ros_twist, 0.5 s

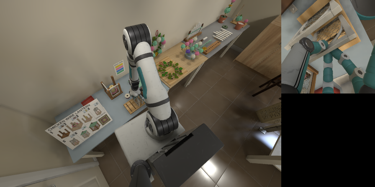R 440 -64 165, 0 0 -100, -11 99 0, 8, tips 0 -14 147, 113 -37 129, 8 10 147, -6 8 148, -112 -37 130. Base. Camera 0 151 1067, 43 -27 -86, -53 -85 0

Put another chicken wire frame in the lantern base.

twist: {linear: {x: -0.001, y: 0.000, z: 0.067}, angular: {x: 0.00, y: 0.00, z: 0.00}}
gripper: {position: 0.002}
thumb: {thumb_x: 0.000, thumb_y: 0.040, thumb_z: -0.027}
index: {index_x: -0.018, index_y: 0.006, index_z: 0.018}
middle: {middle_x: -0.022, middle_y: -0.030, middle_z: -0.024}
ring: {ring_x: 0.020, ring_y: -0.028, ring_z: -0.027}
little: {little_x: 0.018, little_y: 0.007, little_z: 0.016}
cmd_vel: {linear: {x: 0.000, y: 0.000}, angular: {z: 0.000}}
